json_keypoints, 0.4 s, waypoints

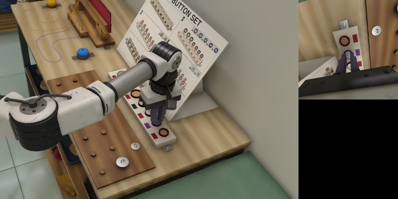R 823 68 41, 1 0 -100, -89 -45 -1, 12. Camera 716 -663 774, 8 74 -67, 100 -2 10
{"arm": {"points": [822.4, 67.5, 161.2, 838.0, 75.2, 41.4, 809.0, 60.6, 41.0]}}

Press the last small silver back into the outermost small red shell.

{"arm": {"points": [821.5, 66.1, 174.2, 837.1, 73.8, 54.4, 808.1, 59.3, 54.1]}}
